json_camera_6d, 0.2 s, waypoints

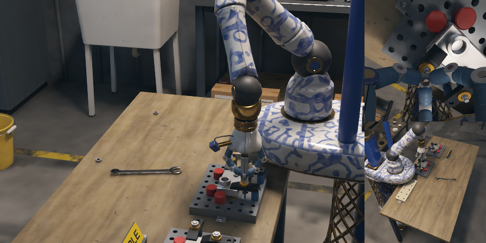R 165 147 1623, 2 89 45, 11 -45 89, 12, tips 0 -14 131, 12 7 131, -12 7 131. Base. Camera 944, -2 -90 -44
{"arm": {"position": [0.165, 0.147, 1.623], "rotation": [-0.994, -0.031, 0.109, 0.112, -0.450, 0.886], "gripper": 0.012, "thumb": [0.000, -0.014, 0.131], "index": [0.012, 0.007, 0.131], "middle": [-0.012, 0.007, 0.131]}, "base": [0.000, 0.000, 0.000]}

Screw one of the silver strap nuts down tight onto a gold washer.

{"arm": {"position": [0.166, 0.150, 1.626], "rotation": [-0.993, -0.034, 0.113, 0.116, -0.448, 0.886], "gripper": 0.000, "thumb": [0.000, -0.004, 0.124], "index": [-0.003, -0.001, 0.119], "middle": [0.003, -0.002, 0.119]}, "base": [0.001, 0.000, 0.000]}
